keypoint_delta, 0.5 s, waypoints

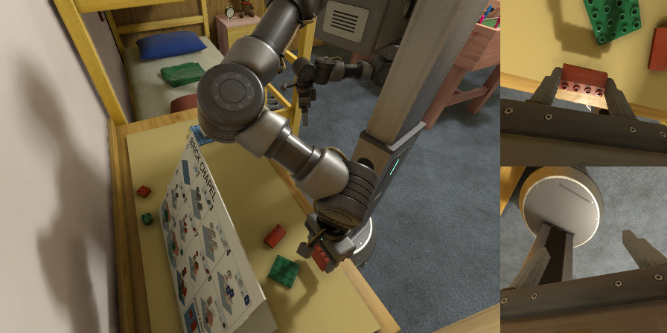R 234 644 930, 18 98 0, 14 -3 99, 110. L 167 606 278, 0 100 -1, -44 1 90, 63. Base. Camera 665, -1 72 69, 100 1 0

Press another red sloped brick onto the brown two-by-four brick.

R500500500 L403465655503499494495500511 B500500500
